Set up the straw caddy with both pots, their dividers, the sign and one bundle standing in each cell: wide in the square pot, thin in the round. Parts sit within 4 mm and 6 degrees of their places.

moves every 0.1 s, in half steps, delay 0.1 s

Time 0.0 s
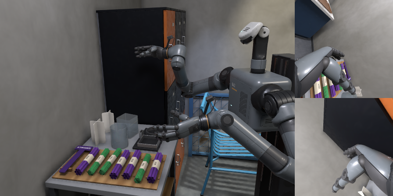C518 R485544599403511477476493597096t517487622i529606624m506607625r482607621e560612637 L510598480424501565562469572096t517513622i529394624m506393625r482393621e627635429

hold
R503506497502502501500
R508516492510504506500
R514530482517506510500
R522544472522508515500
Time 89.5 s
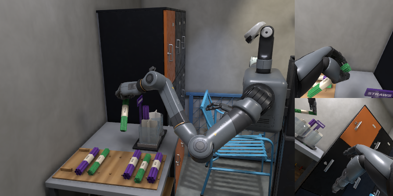C518 R596651621426562527443421523096t517487622i529606623m506607625r482607621e673577656 L467589553478568570597519512026t516475623i525432624m506432624r486458556e542622466

L545428554536488503500
L547432554536488503500
L550436557536486503500
L552438563536486503500
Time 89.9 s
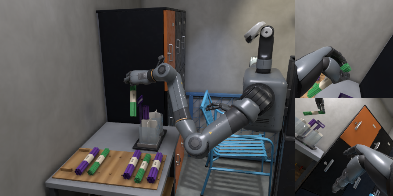C518 R596651621426562527443421523096t517487622i529606623m506607625r482607621e674577656 L477573564469547583595516527026t516475623i525432624m506432624r486458556e541625476

L554442564536486505500
L557448568536488505500e502502572
L558456570536488503500e505500573
L558470572536486503500e513504575
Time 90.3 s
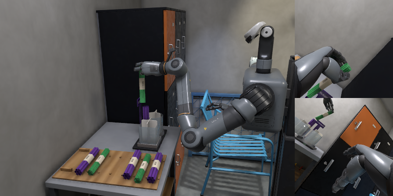C518 R596651621426562527443421523096t517487622i529606623m506607625r482607621e674577656 L488561579459522589591509540026t517475623i525432624m506432624r486458556e541626492

L555506568534488504500e527520557
L548546558528490503500e539538529
L527578532517494502500e542548493
L509592510508498500500e539548467
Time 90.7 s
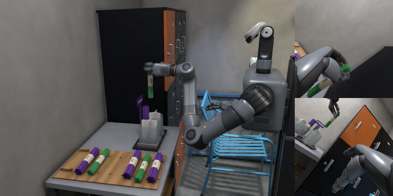C518 R596651622426562527443421523096t517487622i529606623m506607625r482607621e673577656 L499564592451502587587501549026t517475623i525432624m506432624r486458556e546630504

L500588500e533542460
L498570499e526530466
L498540501e515516479
L500514500e504506493
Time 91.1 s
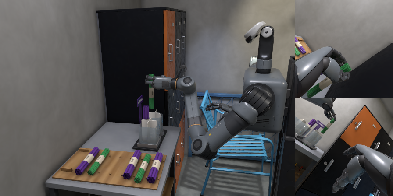C518 R596651621426562527443421523096t517487622i529606623m506607625r482607621e673577656 L499581593451500587587500549026t517475623i525432624m506432624r486458556e553638497

Le499502498
hold
hold
hold
hold
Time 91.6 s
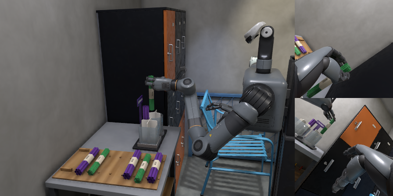C518 R596651621426562527443421523096t517487622i529606623m506607625r482607621e673577656 L499581592451500587587500549026t517475623i525432624m506432624r486458556e554639496

L499500498
L499504498
L499512498
L501520498
L501526498
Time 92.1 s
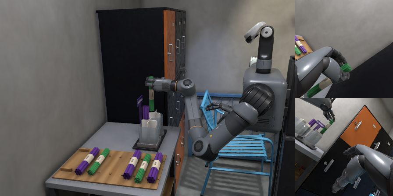C518 R596651621426562527443421523096t517487622i529606623m506607625r482607621e673577656 L499583592451500587587500549026t517475623i525432624m506432624r486458556e554640496

L499532498
L500544500e513512478
L500560500e518514473
L498578499e525518469
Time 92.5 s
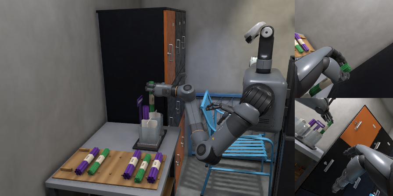C518 R596651621426562527443421523096t517487622i529606623m506607625r482607621e673577656 L499591592451500587587501549026t517475623i525432624m506432624r486458556e557642493

L498590499e543530474
L499586498502500499500e562538490
L500572500e566536501
L500548500e544522501
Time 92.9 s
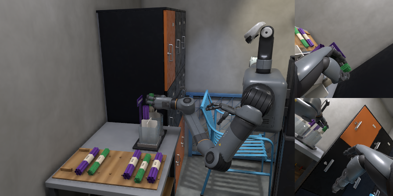C518 R596651621426562527443421523096t517487622i529606623m506607625r482607621e673577656 L499609592451500587587500549026t517475623i525432624m506432624r486458556e566648488

L502530499
L500514500
hold
hold
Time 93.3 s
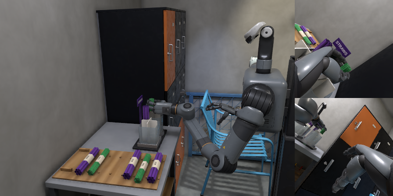C518 R596651621426562527443421523096t517487622i529606623m506607625r482607621e673577656 L499615592451500587587500549026t517475623i525432624m506432624r486458556e572651488

hold
L498502499
L498506499498500499500
L498508499
L500506500
L500504500
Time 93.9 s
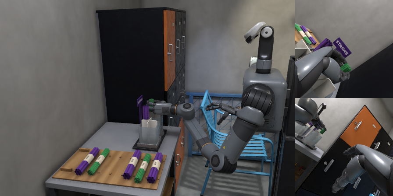C518 R596651621426562527443421523096t517487622i529606623m506607625r482607621e673577656 L499616592451501587587500549026t517475623i525432624m506432624r486458556e572651488

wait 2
L500502500t501493498i500503499m500503499
Lt499500500i500501500m500501500
Lt500501500i500499500m500499500
Lt500502500i500498500m500498500
Lt500502500i500497500m500497500
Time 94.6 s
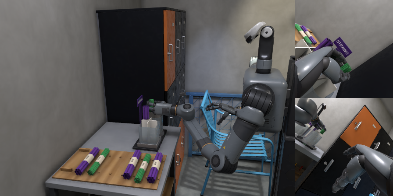C518 R596651621426562527443421523096t517487622i529606623m506607625r482607621e673577656 L499617592451501587587500549029t517477623i526431625m506431624r486458556e572651487

hold
L500500500i500498500r500501502
L499496498t500501500m500499500r500501505
L504474493m500499500r500500506
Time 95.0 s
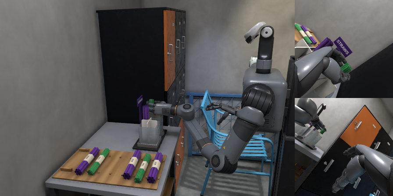C518 R596651621426562527443421523096t517487622i529606623m506607625r482607621e673577656 L499617592451501587587500549033t516478623i526428625m506429624r487458557e572651487

L506448484r500501506
L500426475494502500500r500501505e477488498
L488416470485506500500r500501504e455478493
L463422460475508498500e438466483
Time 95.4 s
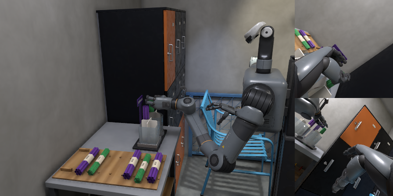C518 R596651621426562527443421523096t517487622i529606623m506607625r482607621e673577656 L499605588452504588588501548034t516479623i526428625m506428624r487460565e570650488

L440438452468512496500e428454471
L426456447464512495500e427446459
L421470444464512495500e432440452
L417480445464512495500
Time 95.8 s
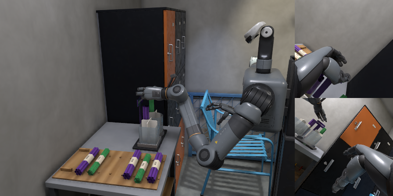C518 R596651621426562527443421523096t517487622i529606623m506607625r482607621e674577656 L486594578460526588591509539034t516479623i526428625m506428624r487460566e556641482

L415488446464512495500
L414496446462512496500
L416502448464512495500
L415508446464512495500e465432462
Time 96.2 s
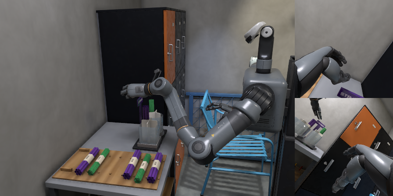C518 R596651621426562527443421523096t517487622i529606623m506607625r482607621e673577656 L468592566469550581595515527034t516479623i526428625m506428624r487460566e545628472

L415514446464512495500e469432469
L418522447464512495500e472436480
L419528451464512495500
L422536454464512497500
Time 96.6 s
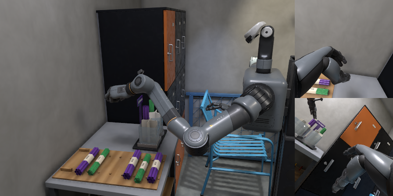C518 R596651621426562527443421523096t517487622i529606623m506607625r482607621e674577656 L451597554478571567598517514034t516479623i526428625m506428624r487460566e538613465

L426546455464512497500
L432556460464512495500
L437564463462512496500
L446572469464512497500
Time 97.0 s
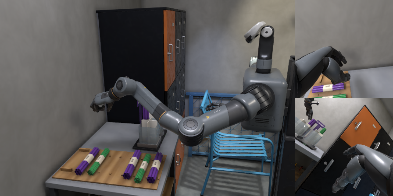C518 R596651621426562527443421523096t517487622i529606623m506607625r482607621e674577656 L435607544487587547599515500034t516479623i526428625m506428624r487460566e533604468

L454582475464512497500
L464588481462512498500
L472592487462512498500
L479598491464512497500
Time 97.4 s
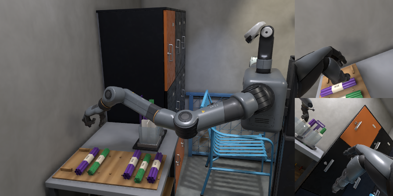C518 R596651621426562527443421523096t517487622i529606623m506607625r482607621e674577656 L426625538493597523599510487034t516479623i526428625m506428624r487460566e530600476

L484596496468512496500
L494588500477508498500
L498570501485504500500
L500542500
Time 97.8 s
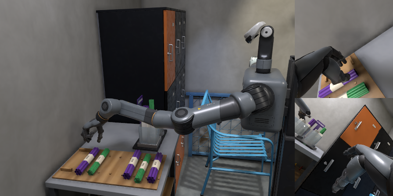C518 R596651621426562527443421523096t517487622i529606623m506607625r482607621e674577656 L424645537497600503597504478034t516479623i526428625m506428624r487460566e529601487

L500512500
hold
hold
hold
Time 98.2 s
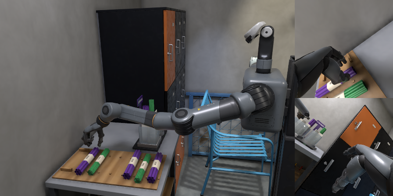C518 R596651621426562527443421523096t517487622i529606623m506607625r482607621e674577656 L424649537496600501597504478034t516479623i526428625m506428624r487460566e529603489

hold
L500522500t500503500i500497500m500497500
L500542500
L500548500i500497500
L500538500
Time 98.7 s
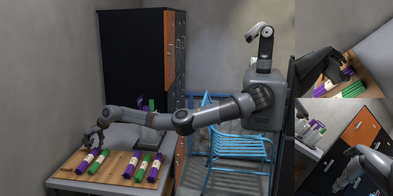C518 R596651621426562527443421523096t517487622i529606623m506607625r482607621e674577656 L424653537497600501597504478038t516481623i526426625m506426624r487460566e530604490

L502522499
L502508499
L500500500
hold
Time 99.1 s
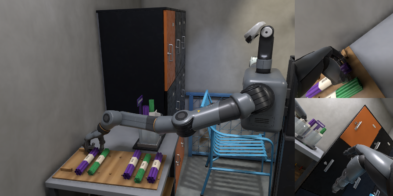C518 R596651621426562527443421523096t517487622i529606623m506607625r482607621e674577656 L424659537497600501597504478040t516481623i526425625m506425624r487460566e531606491

Lt500497500i500503500m500503500
Lt500495500i500505500m500505500
L500502500
Lt500496500i500505500m500505500
Lt501498500i500501500m500501500
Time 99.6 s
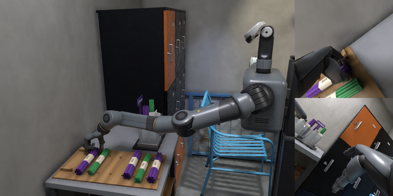C518 R596651621426562527443421523096t517487622i529606623m506607625r482607621e674577656 L424659537496600501597504478034t516479623i526428625m506428625r487460566e531606492

Lt501493499i500503499m500503499r500500499
Lt501487497i500504499m500505498r500500497
Lt501487497i500505499
L500496500t501486497i500506499m500506498r500500497
L500474500502500499500t501487498m500507498r500500497e494488485
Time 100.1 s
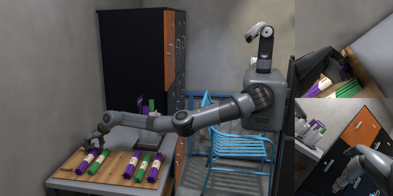C518 R596651621426562527443421523096t517487622i529606623m506607625r482607621e674577656 L424659537497600501597504478032t516477623i526429624m506429624r487460564e531606492

L502448499506500498500i499507499
L508428500515500496500r500500497
L516418500527502493500
L525422502532502489500r500499497
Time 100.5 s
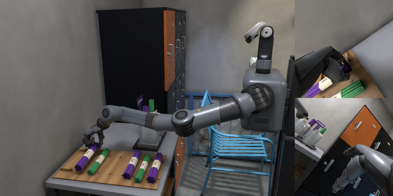C518 R596651621426562527443421523096t517487622i529606623m506607625r482607621e673577656 L425649537498600507597504478032t516477624i526429625m506429624r487460561e530604486

L532428502534502489500
L536432505536502488500
L541434506537502490500r500499498
L545438507537502490500
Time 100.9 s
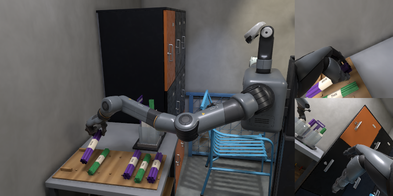C518 R596651621426562527443421523096t517487622i529606623m506607625r482607621e673577656 L431633539505595531597503477032t516477624i526429625m506429624r487459558e531603475

L548440508536502488500e518508452
L548442508536502488500
L550444510536502488500
L553448511536502488500
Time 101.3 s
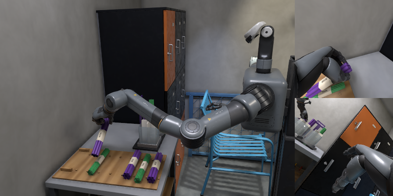C518 R596651621426562527443421523096t517487622i529606623m506607625r482607621e674577656 L441619541511583555597502477032t516477624i526429625m506429624r486458556e535606465

L551448512536502488500
L553448511537502490500
L553448511537504490500
L554450511536504488500
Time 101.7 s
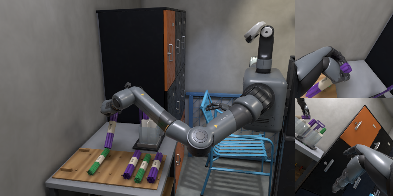C518 R596651621426562527443421523096t517487622i529606623m506607625r482607621e674577656 L453607544517564575597501476032t516477624i526429625m506429624r486458556e540611457

L555452512536502488500
L555452514537502490500
L555452514537502490500
L555452514536504488500
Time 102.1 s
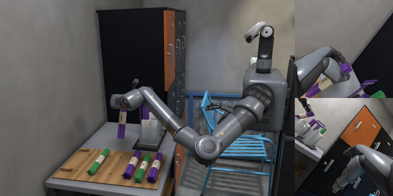C518 R596651621426562527443421523096t517487622i529606623m506607625r482607621e674577656 L465596547523540589597501475032t516477624i526429625m506429624r486458556e546618453

L555454514536504488500
L558454516537502490500
L560456515535502491500
L554472515525502493500
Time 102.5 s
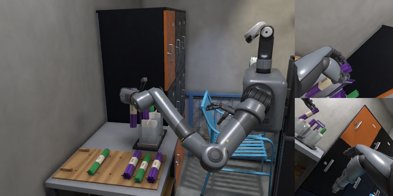C518 R596651621426562527443421523096t517487622i529606623m506607625r482607621e674577656 L477585551526514596596501474032t516477624i526429625m506429624r486458556e552626453

L542492512515502496500
L524500506508502498500
hold
hold
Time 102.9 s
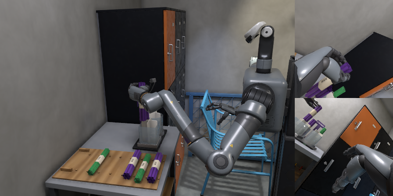C518 R596651621426562527443421523096t517487622i529606623m506607625r482607621e674577656 L486581553527500596596501473032t516477624i526429625m506429624r486458556e557631453

hold
hold
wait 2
L501502502
hold
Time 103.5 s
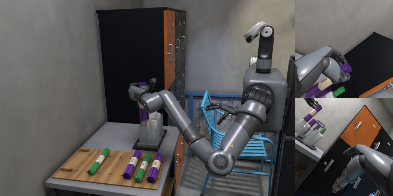C518 R596651621426562527443421523096t517487622i529606623m506607625r482607621e674577656 L486581553528500596596501472032t516477624i526429625m506429624r486458556e557631453

hold
L500500500
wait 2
L499504498501500498500
L499510498
L498516499501500498500
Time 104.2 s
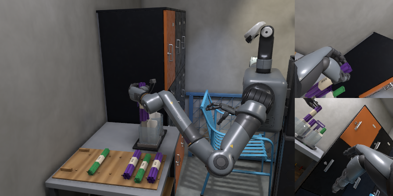C518 R596651621426562527443421523096t517487622i529606623m506607625r482607621e674577656 L486582553528499596596500472032t516477624i526429625m506429624r486458556e557631453

L500522500
L504528501
L507532504
L505542503
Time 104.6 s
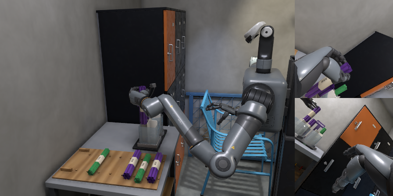C518 R596651621426562527443421523096t517487622i529606623m506607625r482607621e674577656 L486587553528498596596499472032t516477624i526429625m506429624r486458556e560633453

L501558502e523516494
L496578501
L494590500
L496584501
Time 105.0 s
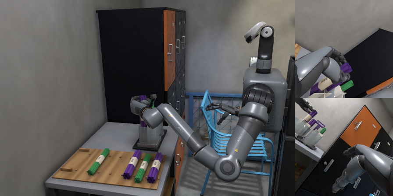C518 R596651621426562527443421523096t517487622i529606623m506607625r482607621e673577656 L486601554528498596596500472032t516477624i526429625m506429624r486458556e564637453

L500572500
L502550499
L500532500
L500514500
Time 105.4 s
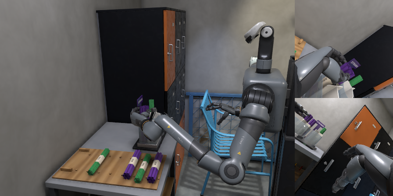C518 R596651621426562527443421523096t517487622i529606623m506607625r482607621e673577656 L486614554528498596596500472032t516477624i526429625m506429624r486458556e570641455

L500504500
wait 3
L500500500501500502500
L500502500
L500504500
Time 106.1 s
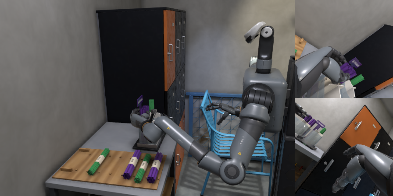C518 R596651621426562527443421523096t517487622i529606623m506607625r482607621e673577656 L486616554528499596596500472032t516477624i526429625m506429624r486458556e570642455

L500504500
L500504500
hold
Lt502487497m500506499r500499500
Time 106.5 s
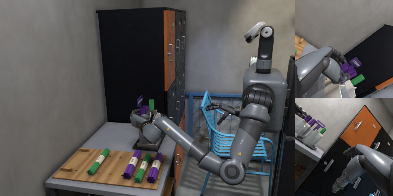C518 R596651621426562527443421523096t517487622i529606623m506607625r482607621e673577656 L486617554528499596596500472032t516477624i526429625m506429624r486458556e570642455

hold
hold
Lt501493499i500503499m500503499
L500502500t499500500i500501500m500500499r500501500
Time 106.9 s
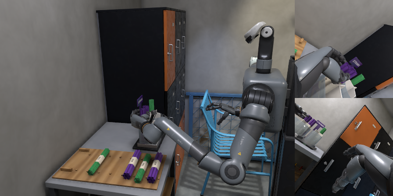C518 R596651621426562527443421523096t517487622i529606623m506607625r482607621e673577656 L486617554528499596596500472032t517477624i526429625m506429625r486457556e570642455

Lt500501500i500499500m500499500
Lt500502500i500499500m500498500
Lt500502500i500498500m500498500
Lt500503500i500497500m500497500
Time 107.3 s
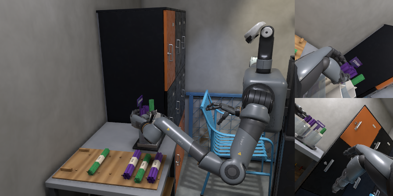C518 R596651621426562527443421523096t517487622i529606623m506607625r482607621e673577656 L486617554528499596596500472036t516479624i526427625m506427625r486458556e571642455

Lt500503500i500497500
L499494498r500501505
L498474492r500502507
L495456481r500501508
